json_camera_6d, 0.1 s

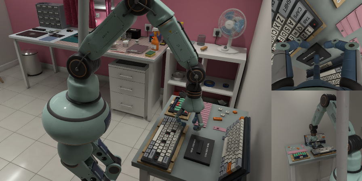R 245 158 991, 3 91 41, 99 3 -14, 42, tips 0 -29 133, 25 14 133, -25 14 133. Base. Camera 675, 0 -87 -50
{"arm": {"position": [0.245, 0.158, 0.991], "rotation": [0.144, -0.414, 0.899, 0.989, 0.033, -0.143], "gripper": 0.042, "thumb": [0.000, -0.029, 0.133], "index": [0.025, 0.014, 0.133], "middle": [-0.025, 0.014, 0.133]}, "base": [0.000, 0.000, 0.000]}

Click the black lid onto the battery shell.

{"arm": {"position": [0.255, 0.184, 0.947], "rotation": [0.313, -0.442, 0.840, 0.950, 0.141, -0.279], "gripper": 0.042, "thumb": [0.000, -0.028, 0.132], "index": [0.025, 0.015, 0.133], "middle": [-0.025, 0.014, 0.133]}, "base": [0.000, 0.000, 0.000]}
